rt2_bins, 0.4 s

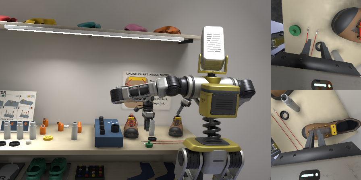R 481 12 163, 15 40 -90, 93 -36 0, 13. L 308 285 90, 0 0 -100, 100 5 0, 32. Base. Camera -1270 656 554, 98 -17 -13, -17 -98 6

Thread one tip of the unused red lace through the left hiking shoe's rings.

0 128 128 128 128 128 128 226 128 128 96 128 128 128 181 128 128 128
